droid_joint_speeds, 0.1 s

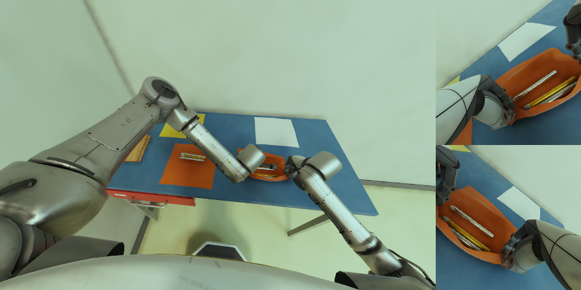R joints 5 38 -25 127 18 -86 40, 502 -293 172, -12 0 -99, 99 1 -12, 0, tips 18 45 133, 25 60 135, 6 58 134, -11 54 131. L joints 85 17 -111 110 41 -73 130, 506 -93 173, -13 0 -99, -99 -1 13, 0, tips 18 -46 133, 24 -60 135, 6 -59 134, -11 -56 132. Torso joints 850. Base. Head 6 50. Camera 132 6 796, 64 7 -77, 11 -99 0

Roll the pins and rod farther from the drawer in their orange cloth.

[0.19, -0.01, 0.00, -0.14, 0.20, -0.16, -0.02, 1.00, 0.000, 0.000, 0.000, 0.000, 0.000, 0.000, 0.000, 0.000, 0.000, 0.000, 0.000, 0.000, 0.02, 0.05, 0.08, -0.14, 0.22, 0.18, -0.24, 1.00, 0.000, 0.000, 0.000, 0.000, 0.000, 0.000, 0.000, 0.000, 0.000, 0.000, 0.000, 0.000, 0.000, 0.000, 0.000, 0.00, 0.00, 0.00]
